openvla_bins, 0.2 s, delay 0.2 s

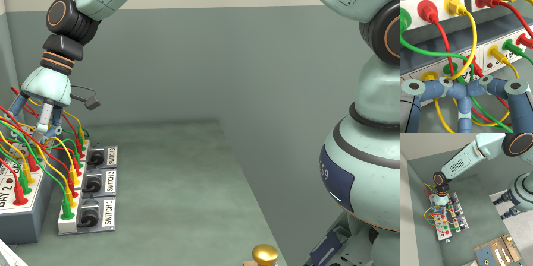R -327 22 855, -32 95 -4, -44 -19 -88, 1, tips 0 -8 129, 8 3 132, -9 2 132. Base. Camera 483, 0 -91 -42

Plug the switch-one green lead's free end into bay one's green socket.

130 128 130 135 129 125 0 128 129 128 128 128 128 129 128 128 128 128 128
